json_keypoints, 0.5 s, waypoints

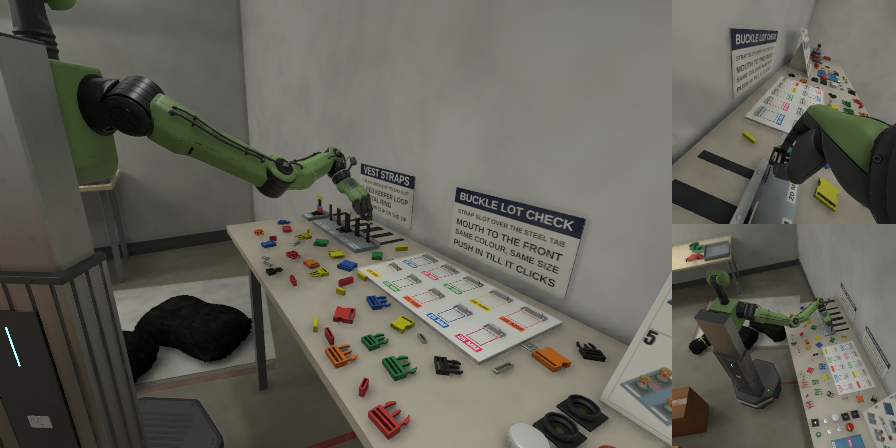R 394 -692 115, 13 -30 -95, -87 -50 3, 11, tips 14 29 124, 15 66 125, 6 45 62, -10 43 56. Base. Camera -666 -625 439, 95 3 -32, 3 -100 1
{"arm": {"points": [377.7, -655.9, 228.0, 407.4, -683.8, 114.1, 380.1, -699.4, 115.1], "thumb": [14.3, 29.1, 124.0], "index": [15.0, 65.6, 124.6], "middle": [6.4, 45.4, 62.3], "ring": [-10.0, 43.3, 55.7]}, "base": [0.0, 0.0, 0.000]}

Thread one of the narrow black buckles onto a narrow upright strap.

{"arm": {"points": [377.3, -656.1, 203.5, 401.9, -687.2, 89.8, 384.5, -697.0, 90.5], "thumb": [16.3, 37.1, 122.0], "index": [16.3, 57.6, 123.0], "middle": [6.4, 45.5, 62.4], "ring": [-10.0, 43.4, 55.8]}, "base": [0.0, 0.0, -0.001]}
